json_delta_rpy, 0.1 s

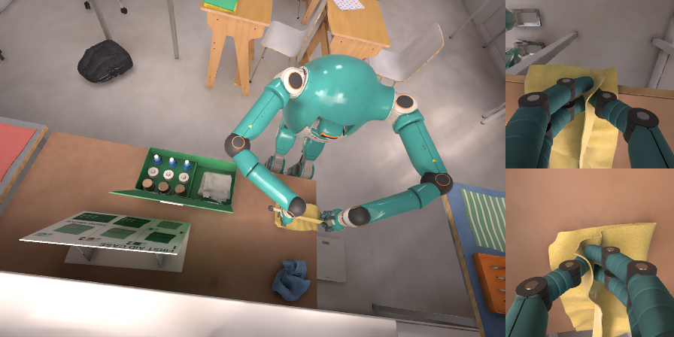R 504 -126 38, -12 10 -99, -99 0 12, 0, tips 0 -7 146, 12 3 148, -12 5 147. L 501 69 38, -10 -10 -99, 99 0 -10, 0, tips 0 4 146, 12 -4 147, -12 -6 148. Base. Camera 799 -416 1028, -45 11 -89, -12 98 18

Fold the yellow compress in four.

{"right": {"position": {"x": 1.1, "y": 0.0, "z": -2.6}, "rotation": {"roll": 0.0, "pitch": 0.4, "yaw": 0.0}}, "left": {"position": {"x": 1.1, "y": 0.5, "z": -2.8}, "rotation": {"roll": 0.0, "pitch": 0.4, "yaw": 0.0}}}
